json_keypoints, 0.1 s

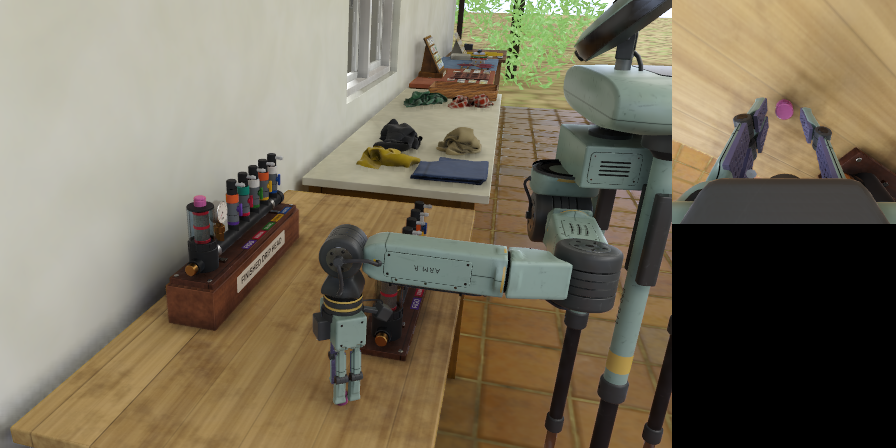R 636 352 840, 0 0 -100, 44 -90 0, 42. Base. Camera 559 1189 1459, 10 -93 -36, -99 -12 2
{"arm": {"points": [636.1, 351.9, 959.9, 622.0, 379.7, 839.9, 649.6, 324.0, 839.9]}, "base": [0.0, 0.0, 0.000]}

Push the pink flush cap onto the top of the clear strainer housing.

{"arm": {"points": [635.9, 351.8, 943.9, 628.9, 365.8, 823.9, 642.7, 337.9, 823.9]}, "base": [0.0, 0.2, 0.000]}
